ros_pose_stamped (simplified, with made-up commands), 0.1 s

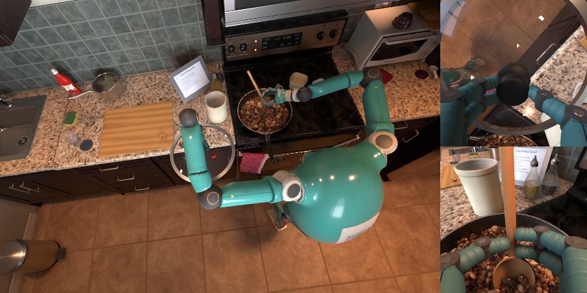R 578 69 129, 60 67 -45, 75 -66 1, 4, tips 0 -13 130, 12 9 131, -12 9 131. L 378 499 244, 0 -1 -100, 93 37 -1, 33, tips 0 26 145, 12 -24 146, -12 -24 146. Base. Camera -85 507 1124, 43 -9 -90, -37 -93 -8
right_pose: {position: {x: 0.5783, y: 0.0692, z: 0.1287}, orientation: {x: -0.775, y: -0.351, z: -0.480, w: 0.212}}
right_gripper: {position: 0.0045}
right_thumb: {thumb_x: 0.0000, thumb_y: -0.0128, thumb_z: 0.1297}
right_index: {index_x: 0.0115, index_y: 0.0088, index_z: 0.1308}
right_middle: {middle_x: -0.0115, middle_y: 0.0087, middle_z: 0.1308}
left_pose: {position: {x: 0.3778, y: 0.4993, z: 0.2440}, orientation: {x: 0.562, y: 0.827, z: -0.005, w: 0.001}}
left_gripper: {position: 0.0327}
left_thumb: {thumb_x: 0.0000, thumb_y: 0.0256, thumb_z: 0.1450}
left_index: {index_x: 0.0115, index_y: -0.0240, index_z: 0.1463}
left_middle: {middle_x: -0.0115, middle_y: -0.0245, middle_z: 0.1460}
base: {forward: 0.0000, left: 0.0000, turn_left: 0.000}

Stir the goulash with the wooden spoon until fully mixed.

right_pose: {position: {x: 0.5317, y: 0.0299, z: 0.1556}, orientation: {x: -0.782, y: -0.342, z: -0.479, w: 0.205}}
right_gripper: {position: 0.0000}
right_thumb: {thumb_x: 0.0000, thumb_y: 0.0041, thumb_z: 0.1182}
right_index: {index_x: 0.0115, index_y: -0.0057, index_z: 0.1215}
right_middle: {middle_x: -0.0115, middle_y: -0.0062, middle_z: 0.1203}
left_pose: {position: {x: 0.3768, y: 0.4990, z: 0.2457}, orientation: {x: 0.562, y: 0.827, z: -0.005, w: 0.000}}
left_gripper: {position: 0.0179}
left_thumb: {thumb_x: 0.0000, thumb_y: -0.0039, thumb_z: 0.1328}
left_index: {index_x: 0.0115, index_y: -0.0004, index_z: 0.1373}
left_middle: {middle_x: -0.0115, middle_y: -0.0004, middle_z: 0.1360}
base: {forward: -0.0002, left: 0.0000, turn_left: 0.000}
